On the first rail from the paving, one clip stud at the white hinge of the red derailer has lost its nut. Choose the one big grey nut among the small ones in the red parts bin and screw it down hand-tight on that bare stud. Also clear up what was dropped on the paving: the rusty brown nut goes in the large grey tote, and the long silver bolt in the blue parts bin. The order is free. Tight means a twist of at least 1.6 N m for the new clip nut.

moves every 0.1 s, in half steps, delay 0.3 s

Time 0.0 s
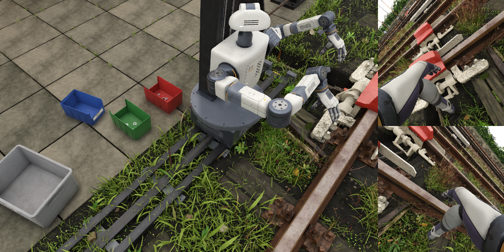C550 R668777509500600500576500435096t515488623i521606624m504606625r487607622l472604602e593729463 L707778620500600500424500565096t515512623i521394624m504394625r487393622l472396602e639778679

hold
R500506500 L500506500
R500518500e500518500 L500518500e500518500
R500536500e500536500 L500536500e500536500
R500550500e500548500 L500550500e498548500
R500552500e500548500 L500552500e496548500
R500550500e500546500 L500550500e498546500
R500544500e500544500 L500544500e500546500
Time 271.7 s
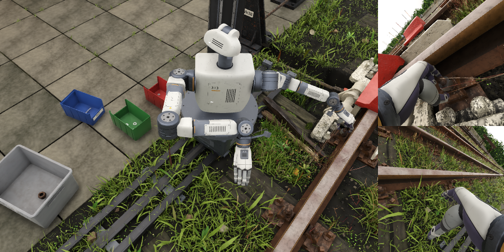C550 R562794432500600500500500400096t515488623i521606624m504606625r487607622l472604602e478745460 L738865551514599491415517550028t515482624i515422625m507456574r490460566l478461560e637809599

L504504498504462508500
L504508498502462510500
L504508498502462508500
L502508500502466506500
L502506500502480502500i499500500
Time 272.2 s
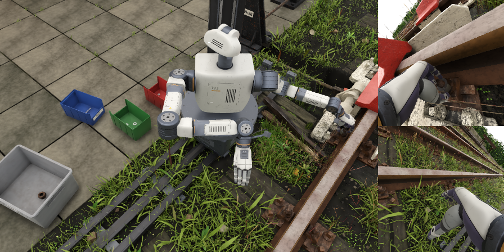C550 R562794432500600500500500400096t515488623i521606624m504606625r487607622l472604602e478746460 L738866550509600498402509518027t515482624i516424625m507456574r490460566l478461560e636818590

L500506500500492502500i499499500m499500501
hold
Li500499500m499500502
hold
L498506498500502500500t500488500i500512500m500500501
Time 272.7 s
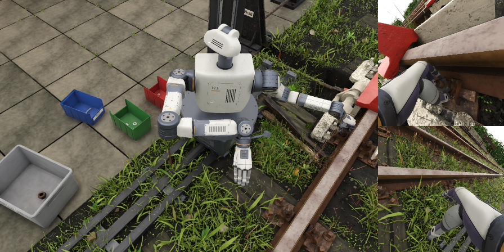C550 R562794432500600500500500400096t515488623i521606624m504606625r487607622l472604602e478746460 L739866550506600501400506498026t515482624i515425625m506456573r490460566l478461560e637821585

L498506498500500498500i500512500
L498506496500500496500t500495500i500509500
Lt502484495i503515495m501500500r500500498l501500498
Lt503467488i505531488m500500497r500500497l501500497
Lt506455480i508541479m500500497r500500497
Lm500500497r500500497l501500497
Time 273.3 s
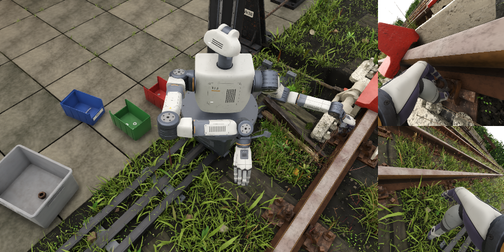C550 R562794432500600500500500400096t515488623i521606624m504606625r487607622l472604602e478746460 L739866549508600501400508498020t515479625i515430626m506457573r490460566l479461560e636822585

Lt505455479i509543478m500500497r500500497
L500504498m500500497r500500497l501500498
L500504498m500500497r500500497l500500498
hold
Lt504457480m500500497r500499497l500500498
hold
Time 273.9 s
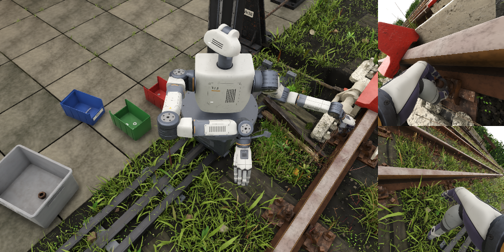C550 R562794432500600500500500400096t515488623i521606624m504606625r487607622l472604602e478746460 L739866549508600501400508497017t515476624i514429625m506456566r490460560l479461554e636822585

L502504498500504500500
L502504502500510498500m500499498r500499499l500499499
L502504504500518496500
L504504506500528494500
L506504508500538494500t502456480r499499499l500499499
L506504508500542494500
L508504508500540492500
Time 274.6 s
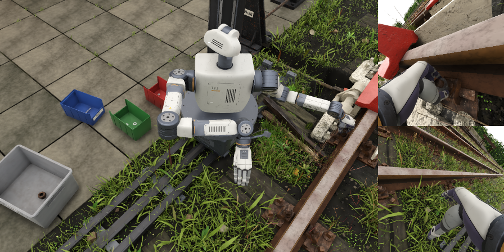C550 R562794432500600500500500400096t515488623i521606624m504606625r487607622l472604602e478746460 L739866550509600500401509505018t518476624i514430625m506455563r490459557l479460552e635820588

L510502506500540492500t493456479i508543478r500499499l500499500
L510502506498542490500
L510502506498542490500t486455479
L512502506498542490500e518470511
L514502503498542490500t480456480i508543478e516494493
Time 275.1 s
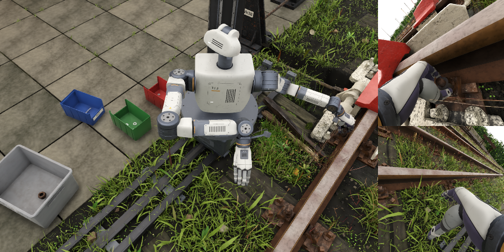C550 R562794432500600500500500400096t515488623i521606624m504606625r487607622l472604602e478746460 L740866551511599496408512536017t530476624i515431625m506455563r490458556l478459551e638810598

L514500501498538490500
L510500500498528492500
Lt473457480i507541477
hold
hold
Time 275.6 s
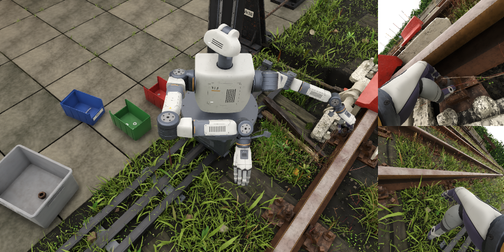C550 R562794432500600500500500400096t515488623i521606624m504606625r487607622l472604602e478746460 L741867552514599490423517562014t541474622i515434624m506455562r490457556l478458551e642807598

L508500498500522496500
L508500496498534494500
L508500494498530494500t471459482i507539478
Lt479459484i508538481
hold
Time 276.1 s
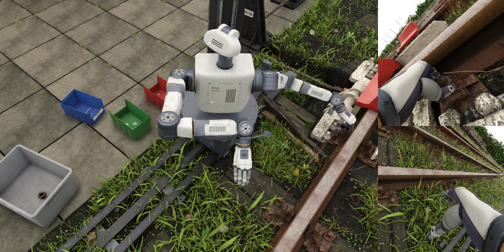C550 R562794432500600500500500400096t515488623i521606624m504606625r487607622l472604602e478746460 L741867552513598488429518568012t544472621i515435624m506455562r490457556l478458551e643807597

Lt476461485i507536482
Lt475462486i507535482
L502500494498510498500t475465489i507533485
L504500490496520500500t474467490i506531486
L504500490496522500500t474468491i506530487
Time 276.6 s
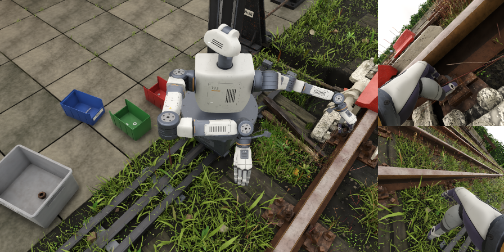C550 R562794432500600500500500400096t515488623i521606624m504606625r487607622l472604602e479746460 L742867552514598486435520573010t548471620i515437624m506455562r490457556l478458551e644808596

L502500490t472470493i505527489
Lt471472494i504524490
Lt470475496i504522492
Lt470477497i503519493
L498500488t469479498i502516494
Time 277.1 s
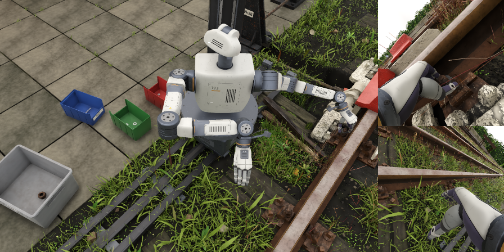C550 R562794432500600500500500400096t515488623i521606624m504606625r487607622l472604602e479746460 L743867552513598483441521578010t550472620i516438625m506455562r490457556l478458551e646808593

L497500484498508500500t469481499i503515495
L495500480i503514495
L495500480t470480499i503515495
Lt478477495i503517494
L510500500500504496500t480474494i503519493
L510500502
Lt481473493i503520492
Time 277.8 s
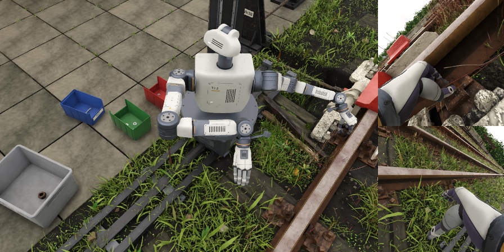C550 R562794432500600500500500400096t515488623i521606624m504606625r487607622l472604602e478746460 L740867548511598482442521579014t538476624i516438625m506455562r490457556l478458551e646808593

hold
L506498504t482475494i503517494m500500501r500500501
L498498504502500494500t480487498i501505498m500502503r500500503l501501503
L494496504502496494500t479502500i500491500m500501507r500502508l501503505
L494494508502494496500t479508501i500488500m500500510r500501506l500502504
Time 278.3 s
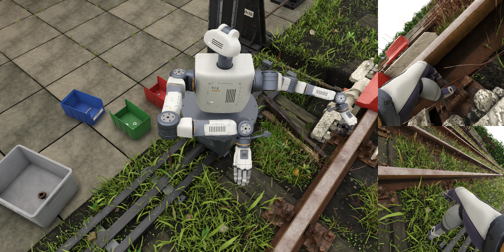C550 R562794432500600500500500400096t515488623i521606624m504606625r487607622l472604602e478746460 L740867548510598482443521580013t538475624i515438625m506455562r490457556l478458551e646808593

L498492512502488496500t480509500i500489500r500501503
L500492512502480498500t482507500m500500505r500500502l500500502
L496496504502472502500t494502500i500498500r500500502
L494498500502466502500t500499500i500501500r500500502
L496496496502464502500t503498500r500500502l501500502e478504511
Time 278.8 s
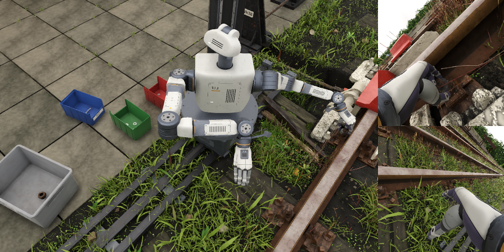C550 R562794432500600500500500400096t515488623i521606624m504606625r487607622l472604602e479746460 L739866550513598485436520574028t514483624i515423625m506456573r490459563l478461556e642808597

L496498496502462504500
L500500496502462504500r500501501e482524491
L500500498502462504500l500500501
L500500498502460504500
L502498498504460506500
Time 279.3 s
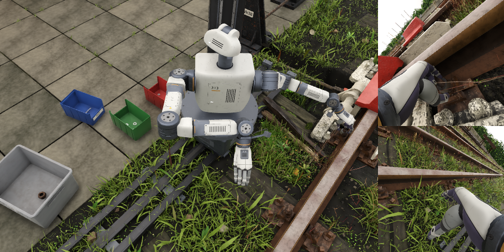C550 R562794432500600500500500400096t515488623i521606624m504606625r487607622l472604602e478745460 L738865550514599491416517551027t515482624i515424625m506457574r490459566l479461559e637809599

L502500498504460506500
L502502500502462506500
L502504500500462506500
L502504498500460506500
L504504498500462506500i500502500
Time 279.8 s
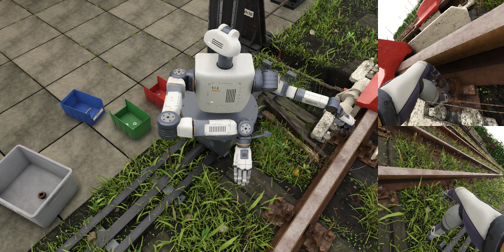C550 R562794432500600500500500400096t515488623i521606624m504606625r487607622l472604602e478746460 L738865549512599498403512519027t515482624i515423625m506457574r490460566l479461560e634819591

L504506498500464504500i500501500
L502506500502472504500
L500506500502480502500
L500508500500490502500
hold
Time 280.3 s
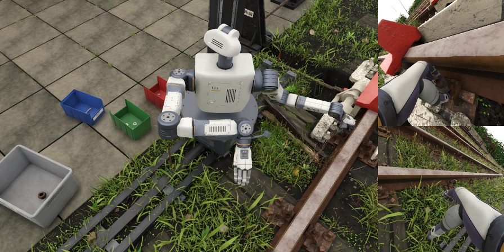C550 R562794432500600500500500400096t515488623i521606624m504606625r487607622l472604602e478745460 L739866549507600501401507487026t515482624i515425625m506457574r490460566l479461560e635825581

Lm499499502
L498506500
hold
Lt500495500i500505500
Lt500489500i500511500
Lt500489500i500511500m500500501
Lt500501500i500502500
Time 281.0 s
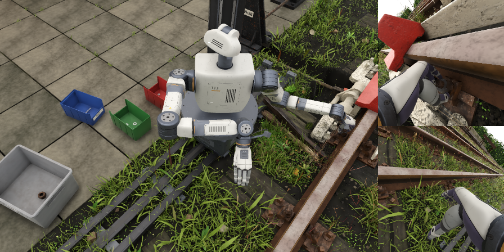C550 R562794432500600500500500400096t515488623i521606624m504606625r487607622l472604602e478746460 L739866549507600501402507482025t515481624i515425625m506457573r490460566l479461560e636826579

Lt501484496i502516495m501500500r500500498l500500499
Lt503468488i505532487m501500497r500500497l501500497
Lt505457480i507542479r500500497
Lt505458481i508541480m500500497r500500497l501499497
Lt505457480i508543478m500500497r500500497
Lm500500497r500500497l500500498
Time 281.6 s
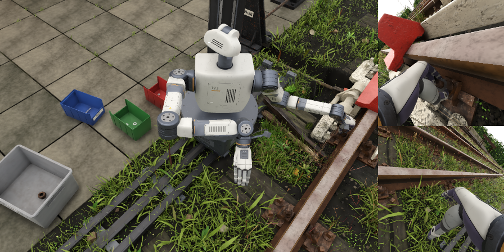C550 R562794432500600500500500400096t515488623i521606624m504606625r487607622l472604602e478746460 L739866549507600501402507482017t515476624i515430625m507456570r490460563l479461557e636826579

Lm500500497r500500497l500500498
hold
Lm500500497r500499497l500499498
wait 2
L500504502502516498500m500499498r499499499l500499498
L500504506502528496500
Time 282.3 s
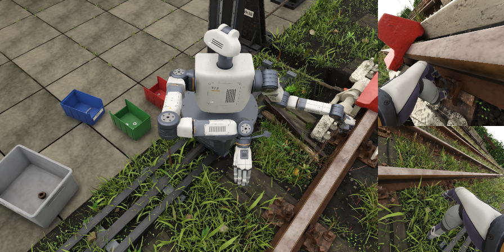C550 R562794432500600500500500400096t515488623i521606624m504606625r487607622l472604602e478746460 L739866549507600501402507482017t516475624i515430625m507456565r490459558l479459553e636826579

L502504508502536496500
L504504508500540496500t501458481r500498499
L504504508500542494500
L506504508500540494500t495458480
L506504508500540494500
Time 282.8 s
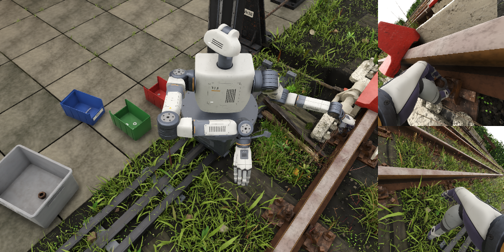C550 R562794432500600500500500400096t515488623i521606624m504606625r487607622l472604602e478746460 L739866550509600500400509504017t523475624i514431625m507455563r490458556l478458551e635822586

L508504508500540492500t489457480
L510504508500542492500
L510502506498542492500t483458481
L510502506498542490500
L512502506498542490500t478458481i508541478
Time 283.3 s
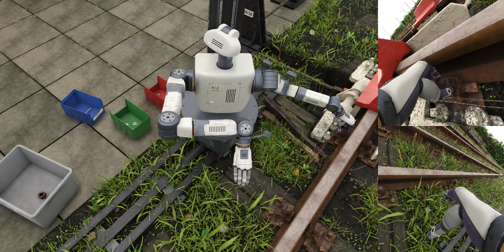C550 R562794432500600500500500400096t515488623i521606624m504606625r487607622l472604602e478746460 L740866551512599496407512536015t533475623i515432625m507455563r490457556l478458551e637813596

L514502503498542492500
L512502502498540492500t474458481i507541477
L510500502498528492500
hold
L504500500500508496500t469459482
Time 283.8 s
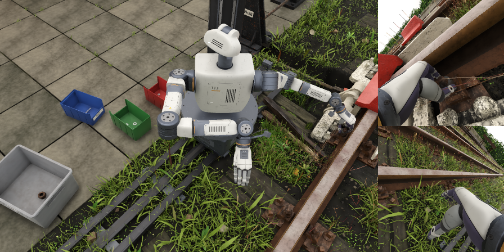C550 R562794432500600500500500400096t515488623i521606624m504606625r487607622l472604602e478746460 L741867552513598489424517562011t544473621i515437624m507455563r490457556l478458551e642806598

L504500500
hold
hold
L504500498500518498500
L504502496498532496500
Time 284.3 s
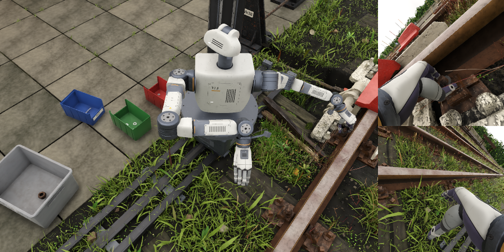C550 R562794432500600500500500400096t515488623i521606624m504606625r487607622l472604602e478746460 L742867552514598488427519565010t546472620i515438624m507455563r490457556l478458551e643807598

L504502494498538496500
L502502492498536498500t476459483i508538479
L500502492498526500500
hold
hold
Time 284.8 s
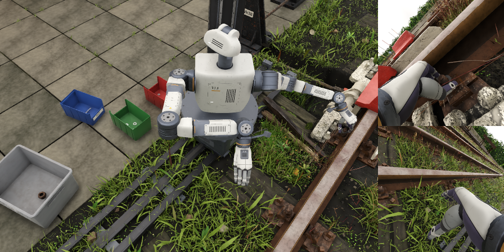C550 R562794432500600500500500400096t515488623i521606624m504606625r487607622l472604602e479746460 L742867552513598484440520578006t551468618i516439624m507455563r490457556l478458551e646808594

L493502486498510502500
L489502484498512504500
L489502482t472462485i508538478
hold
hold
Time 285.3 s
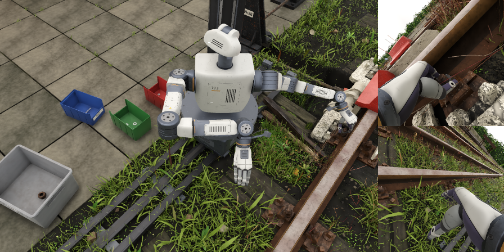C550 R562794432500600500500500400096t515488623i521606624m504606625r487607622l472604602e479746460 L742867552513598483444522580004t553466617i515438624m507455563r490457556l478458551e646808593

L485504479500512502500
L481504475502512500500
L479504473
Lt472465486i508539479
hold
hold
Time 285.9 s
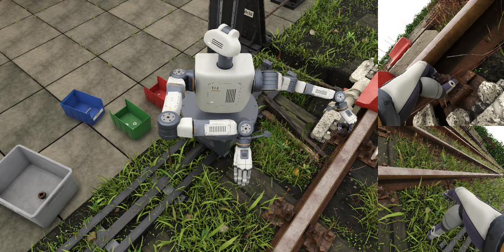C550 R563794432500600500500500400096t515488623i521606624m504606625r487607622l472604602e479746460 L742867552515598485444521580003t552465617i515437624m507455563r490457556l478458551e645808594

L479506471498516504500t472467488i508539480
L475508467498518504500i508538480
Lt472468489i508538481
L475508467498516506500t472469490i508538482
Lt472470490i508537482
Lt472470491i508537483
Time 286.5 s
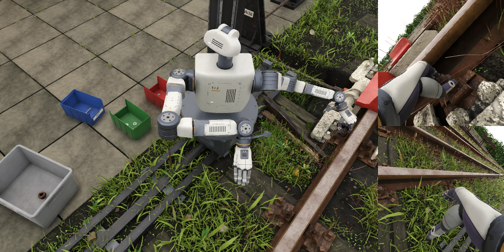C550 R562794432500600500500500400096t515488623i521606624m504606625r487607622l472604602e479746460 L742867552516598485445521581004t551465618i515436625m507455563r490457556l478458551e645808594

Lt472472492i508536484
L475510469498520506500t472474493i507534485
L471512473498528506500t472475494i507535486
L488508510502520500500t484490497i505524489
L497508516502512500500t489504503i502511495
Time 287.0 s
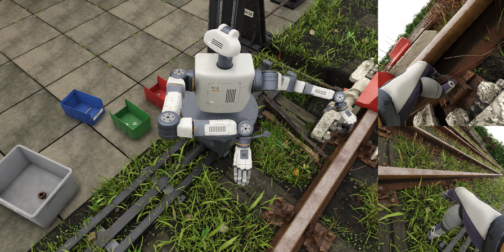C550 R562794432500600500500500400096t515488623i521606624m504606625r487607622l472604602e478746460 L740867548513598483447521582000t539458619i515437626m507455562r490457556l478458551e645809592

Lt489509505i501508497
Lt489513506i501505498
Lt489516507i501502499
L501508518t488520508i500499500
L496504508t488521509i499498501m500500502r500500501l501500501
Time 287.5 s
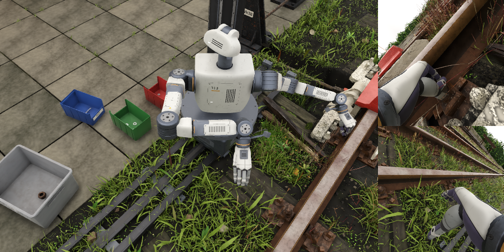C550 R562794432500600500500500400096t515488623i521606624m504606625r487607622l472604602e478746460 L737867545510598481457521588000t527443615i517447623m507455562r490457556l478458551e647809592

L492498500500500500500t488522509m500500503r500501502l501501502
L488496500498498500500t489519508i500501500r500501502
L486494505498496500500t489515507i500502500
L488490506500494500500t491512504i499497501m499501509r500502508l501502507e485492521
L490488506500492500500t493509502e485490523
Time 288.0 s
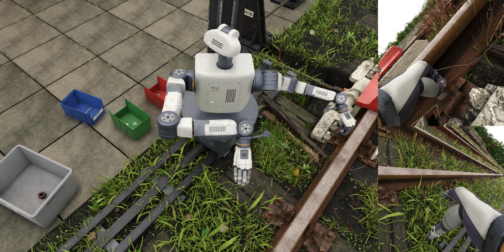C550 R562794432500600500500500400096t515488623i521606624m504606625r487607622l472604602e479746460 L736866545510598482456521588000t524451619i516444624m507455565r490458557l479459552e645809594

L494492504t495508501
L498496502m500500502r500500502l500500501
Lt501499500l500500501
Lt502497500
Lt502496500
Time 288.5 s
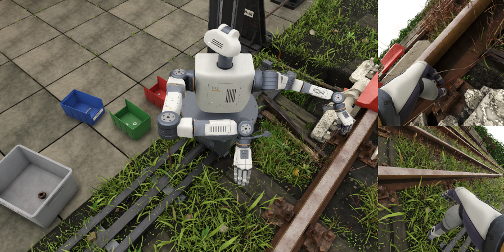C550 R562794432500600500500500400096t515488623i521606624m504606625r487607622l472604602e479746460 L733864546511598482452521585006t513470625i516441625m506456574r490460566l479461559e642807597

L498496502500496500500t501509500i499488500
L494486506500488500500t501515500i499483500
L492476508502480500500
L492470506502472500500t500507499i500493500e469496523
L496472502502468502500e468510511
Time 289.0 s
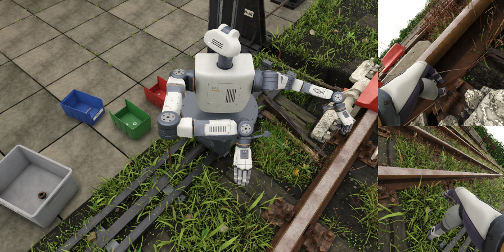C550 R562794432500600500500500400096t515488623i521606624m504606625r487607622l472604602e478746460 L733864547511598482450521584011t515472625i515435626m506457574r490460566l479461560e641807599

L502480498502464504500e476518499
L508484498504462504500e486516497
L508488500504462504500e490512494
L508490500502462504500
L506494500502460504500
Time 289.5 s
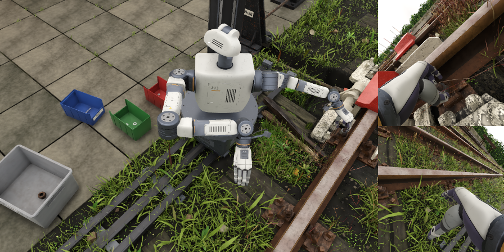C550 R562794432500600500500500400096t515488623i521606624m504606625r487607622l472604602e478745460 L733857548513598487429518568026t515482624i515424626m506457574r490460566l479461560e635809601

L506498500502460504500
L506500504502460504500
L508500504502460504500
L508500504502460504500
L508500502502462504500
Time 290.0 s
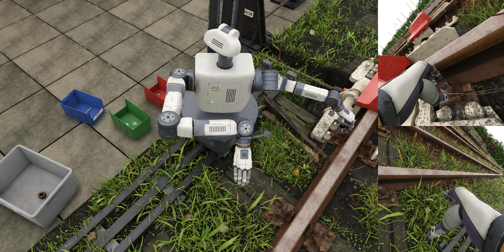C550 R562794432500600500500500400096t515488623i521606624m504606625r487607622l472604602e478745460 L734856548513599494409514540026t515482624i515424626m506457574r490460566l479461560e633814597

L506500502500462504500
L506500502500466504500
L504500502502470504500
L504500502502480502500
hold
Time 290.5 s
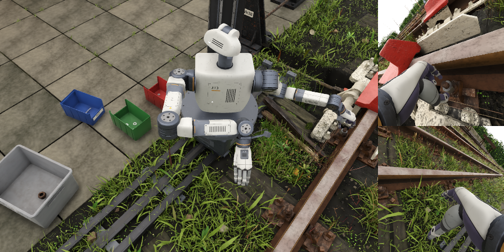C550 R562794432500600500500500400096t515488623i521606624m504606625r487607622l472604602e478745460 L736856549510599499401510506026t515482624i515424626m506457574r490460566l479461560e634821588

hold
hold
L502506500500496500500
L504514500500490502500
L506526498500484504500
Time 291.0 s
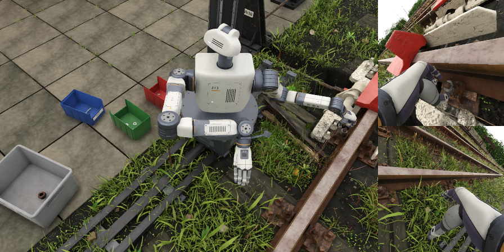C550 R562794432500600500500500400096t515488623i521606624m504606625r487607622l472604602e478745460 L737856550509600501401509495026t515482624i515424626m506457574r490460566l479461560e634822585

L508532498500480504500
L508538500498482502500
L506536500498488502500
L502530500500492500500
L502520500
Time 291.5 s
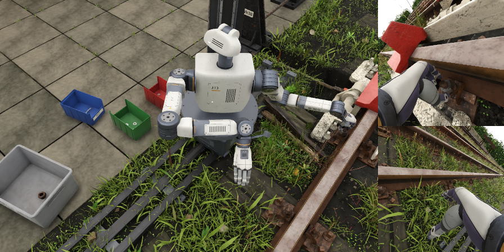C550 R562794432500600500500500400096t515488623i521606624m504606625r487607622l472604602e478745460 L738862549507600501402507482026t515482624i515424626m506457574r490460566l479461560e636825579

hold
L500506500500500502500
L498506500
Lm500499502
Lm500499503
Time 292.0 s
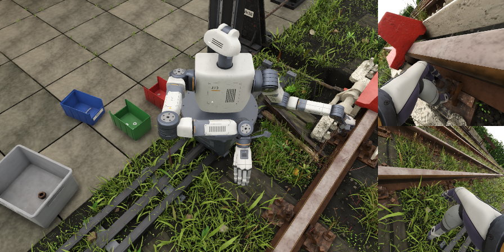C550 R562794432500600500500500400096t515488623i521606624m504606625r487607622l472604602e478745460 L739866549507600502403507478026t515482624i515424626m506457573r490460566l479461560e636826577

Lt500488500i500512500m500500502
hold
Lt500489500i500513500
Lt501493498i502510497m500500501l500499499
Lt503475492i505527490m500500498r500500497l500500498
Lt505460482i508541479m500500497l500500497
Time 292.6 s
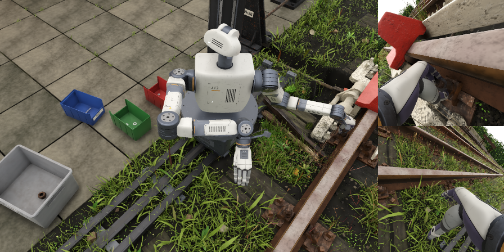C550 R562794432500600500500500400096t515488623i521606624m504606625r487607622l472604602e478745460 L739866549507600502403507478019t515477625i514430627m506457573r490460566l479461560e636826577

Lt505456480i507543477m500500497r500500497l501500497
Lt505457480m500500497r500500497
Lm500500497r500500497l501499497
Lt505459481m500500497r500500497
Lm500500497r500500497l500500498
Lm500500497r500499497l500500498
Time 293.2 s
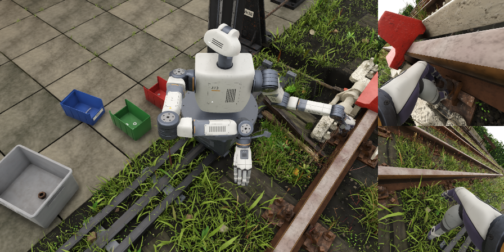C550 R562794432500600500500500400096t515488623i521606624m504606625r487607622l472604602e478745460 L739866549506600502403506478016t515475624i515430625m506457569r490460562l479461556e636826577

hold
Lm500499498l500499498
Lr499499498
hold
hold
